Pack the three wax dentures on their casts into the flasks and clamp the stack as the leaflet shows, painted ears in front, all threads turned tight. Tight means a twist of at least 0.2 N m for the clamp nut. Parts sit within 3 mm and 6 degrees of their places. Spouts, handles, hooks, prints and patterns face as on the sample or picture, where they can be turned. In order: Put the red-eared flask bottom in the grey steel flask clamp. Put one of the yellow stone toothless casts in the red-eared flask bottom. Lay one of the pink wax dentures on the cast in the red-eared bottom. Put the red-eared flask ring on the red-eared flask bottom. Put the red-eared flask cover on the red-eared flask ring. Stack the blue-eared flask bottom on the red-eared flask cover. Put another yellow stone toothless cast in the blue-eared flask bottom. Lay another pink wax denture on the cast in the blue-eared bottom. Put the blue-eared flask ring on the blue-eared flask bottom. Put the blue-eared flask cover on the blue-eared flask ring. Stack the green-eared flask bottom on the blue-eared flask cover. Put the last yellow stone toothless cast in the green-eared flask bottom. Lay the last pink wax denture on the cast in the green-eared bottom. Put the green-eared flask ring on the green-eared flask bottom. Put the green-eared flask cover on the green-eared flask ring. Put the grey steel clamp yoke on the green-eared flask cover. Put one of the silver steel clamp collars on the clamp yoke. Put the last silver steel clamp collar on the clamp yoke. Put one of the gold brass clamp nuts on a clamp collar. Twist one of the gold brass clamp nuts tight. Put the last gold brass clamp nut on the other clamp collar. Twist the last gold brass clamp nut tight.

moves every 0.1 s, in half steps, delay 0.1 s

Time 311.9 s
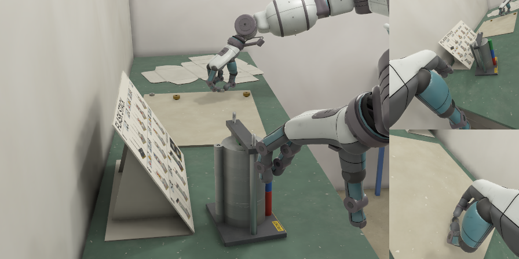C521 R521643720497600500411497454006t524538633i527573635m509555579e652563723 L541590420497597523568519429119t522514652i530370654m506370654e669547378

hold
R500498500
R500486500
R500472498e508506499
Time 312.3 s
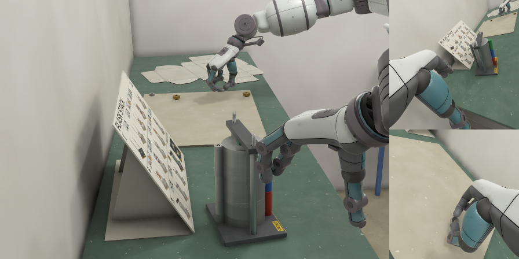C521 R521643720497600499411497454006t524538633i527573635m509555579e652563723 L541590420497597522568519429119t522514652i530370654m506370654e669547378

R501450486500498500500e514510499
R501432468
R498424442500496500500t502506498i501495498m500501499
R500434420500494500500
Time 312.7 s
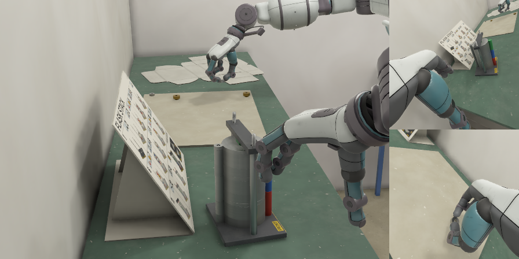C521 R521631715496600499412496453006t524538633i527573635m509555579e655564722 L541590420497597522568519429119t522514652i530370654m506370654e669547378

R499448404500492500500m500501500
R498460398498490500500t501506497
R498468394498486500500t500507497i501493497
R500472394498486498500t500508496i501492496
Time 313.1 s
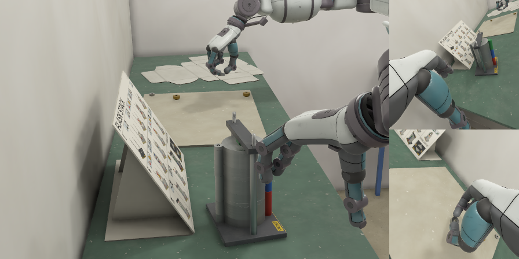C521 R521621695496600499415496448006t525538633i527573635m509556579e655563722 L541590420497597523568519429119t522514652i530370654m506370654e669547378

R500474394500486498500t501510496i502491496
R498474394500486500500t501508496i501492496
R499474392498484500500t501507497i501493497
R499472392498484500500t501506497i501494497
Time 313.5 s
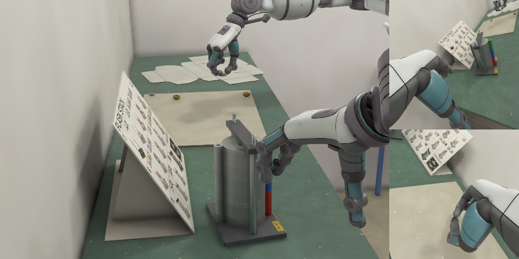C521 R520615672497600499421497439006t524538633i527573635m509556579e650561723 L541590420497597522568519429119t522514652i530370654m506370654e669547378

R500472394498486500500t501505498i501495498
R498472394498486500500
R500474394498484500500
R500472394500484500500e439480492
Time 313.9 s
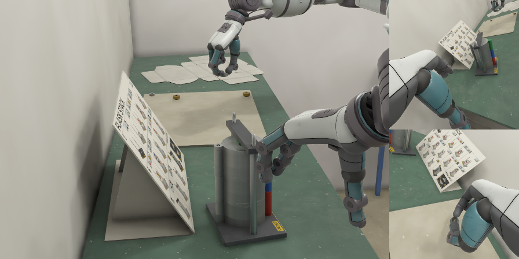C521 R520609649497600499428496431006t524538634i527573636m509556579e640558722 L541590420497597522568519429119t522514652i530370654m506370654e669547378

R500472394500486500500e435472488 Le500496502
R497472392498486500500e430468485
R499470388498484500500e424466479
R499468388500484500500e421462476
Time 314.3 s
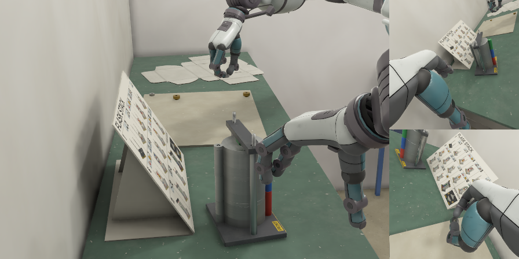C521 R520603626497600498436496423006t524538634i527573636m509556579e627553719 L541590420497597522568518429119t522514652i530370654m506370654e669547378

R500474394500486498500t501506497i501494497
R500474394498486500500t501505498i501495498
R498474394498486500500
R498472394498486500500i501495497e419460458
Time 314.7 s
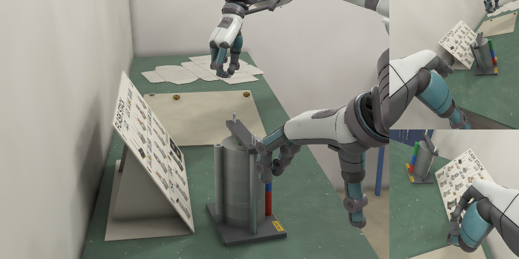C521 R520598603497600498444497417006t525538634i527573636m509556579e610545714 L541590420497597522568518429119t522514652i530370654m506370654e669546378

R498472394498486500500t500505498
R500472394498484500500t500506497
R499476392498484500500t500505498e420466444
R499478392500486500500i501495498e424462439 Le500508498
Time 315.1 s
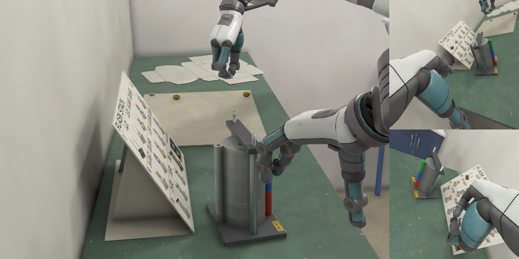C521 R519592580498600497454497411006t524538634i527573635m509556579e592538704 L541590420497597522568518429119t522514652i530370654m506370654e669547378

R499480392500486500500e423464433
R499484392498486500500e425472427
R497486390498488502500e428472425
R499492392498490500500t501506498e430476418
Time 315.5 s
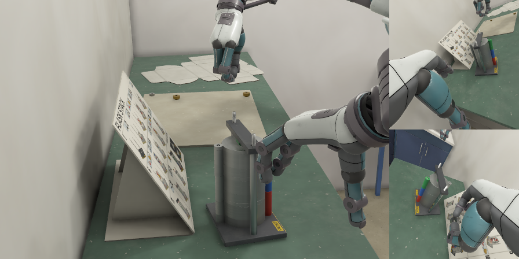C521 R519588557498600497463497407006t524538634i527573635m509556579e575530689 L541590420497597522568518429119t522514652i530370654m506370654e669548378

R499496392498492500500t501507497i500494497e433478414
R499500392498494500500t501508497i501493497e439480416
R500514401t501509496i501492496e446488419
R500522416500498502500t502510495i502491495e455494430
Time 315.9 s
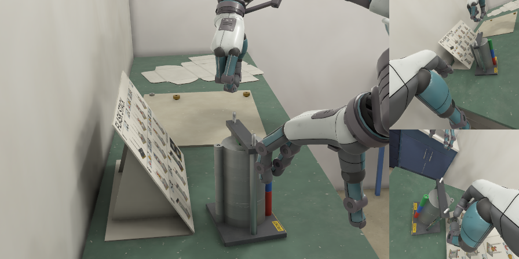C521 R519587534499600497468497405006t524538634i527573636m509556579e561525671 L541590420497597522568518429119t522514652i530370654m506370654e669548378

R499528448t502511495i502490495e469504453
R500528476e484510477
R500516496e496508498
Rt501508497i501493497e500504504
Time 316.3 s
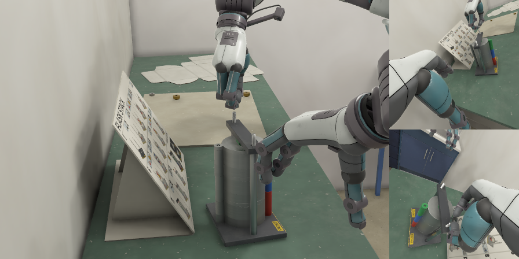C521 R518593523498600498469497405006t524538634i527573636m509556579e553525660 L541590420497597523568519429119t522514652i530370654m506370654e669548378

R500498502498500500500t501505498i501495498
hold
R500502498500500502500
R500504498503500508500
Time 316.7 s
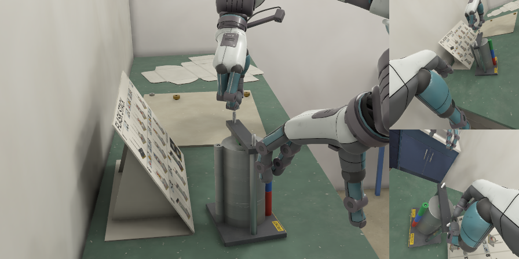C521 R519593524498600497469497405006t525538634i527573636m509556579e553525660 L541590420497597522568519429119t522514652i530370654m506370654e669547378

R500508498507500511500
R502512498507500511500
R502514498505500508500e499486488
R502516498
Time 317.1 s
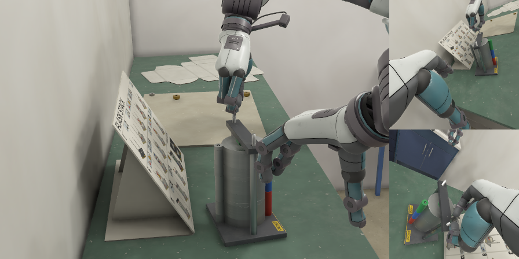C521 R518595523491600501469498405006t525538634i527573636m509556579e553523658 L541590420497597522568519429119t522514652i530370654m506370654e669547378

R500516500
R500520502
R498522502
R500518500
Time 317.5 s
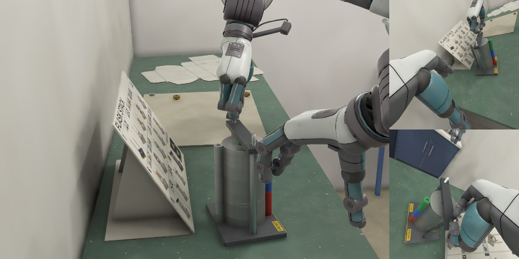C521 R518599523490600502469498405006t525538634i527573636m509556579e553523657 L541590420497597522568519429119t522514652i530370654m506370654e669547378

R500512498
hold
R500502500t500506498
Rt500505498
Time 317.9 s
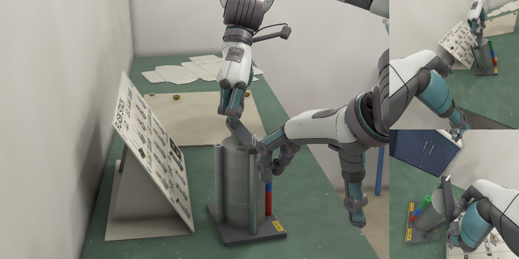C521 R518601523490600502469498405006t525538634i527573636m509556579e552525657 L541590420497597522568519429119t522514652i530370654m506370654e669547378

Rt501506498i501495497
Rt501505498
Rt500502499i500498499
R500500500t500499500i500500501
Ri500501500
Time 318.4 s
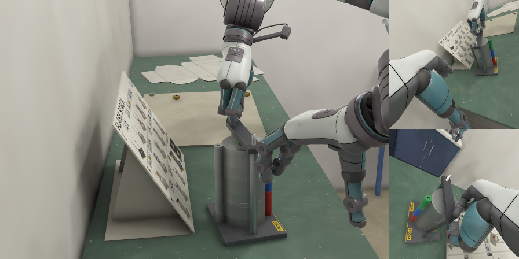C521 R518601523490600502469498405006t524538633i527573636m509556579e552525657 L541590420497597522568519429119t522514652i530370654m506370654e669547378

Rt500499500
Rt500498500i500502500
Rt500497500i499506500m500499504
Rt500494501i499508500m500498508
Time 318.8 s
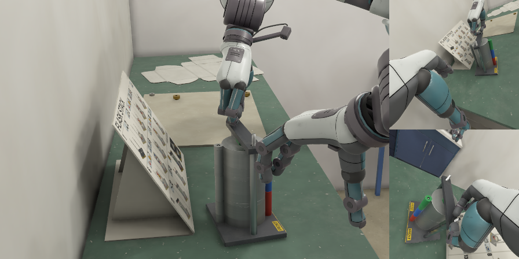C521 R518601523490600502469498405009t524537633i527575636m509556579e552525657 L541590420497597523568519429119t522514652i530370654m506370654e669547378

Rt500495500i499507500m500498509
Rt500498500m500500508
Rt500501499m500500506
hold
